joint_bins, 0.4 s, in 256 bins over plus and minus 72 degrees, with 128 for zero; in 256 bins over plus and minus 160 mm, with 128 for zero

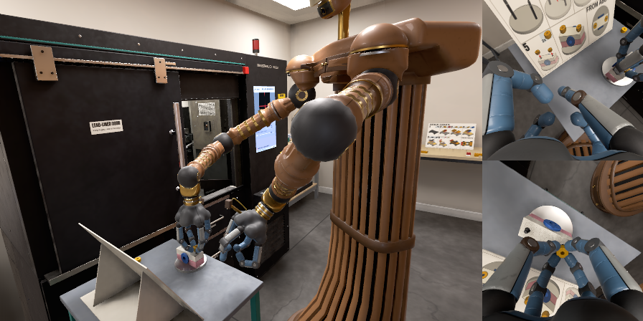R joints 26 62 -96 90 61 -85 -45, 650 -13 950, 0 0 -100, -38 93 0, 19, tips 0 -20 178, 19 0 178, 0 19 178, -19 0 178. L joints 44 85 -140 134 2 -78 -105, 567 183 1009, 71 -1 -71, 48 -72 50, 14, tips 0 0 178, 34 0 132, 0 -34 132, -34 0 132. Torso joints 530. Base. Camera 665 937 1492, -22 -95 -22, -97 23 -5

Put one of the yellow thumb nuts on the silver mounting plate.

128 128 128 128 128 129 128 6 128 128 128 128 128 128 128 128 128 128 128 128 128 128 128 128 128 128 128 19 128 128 128 128 128 128 128 128 128 128 128 128 128 128 128 128
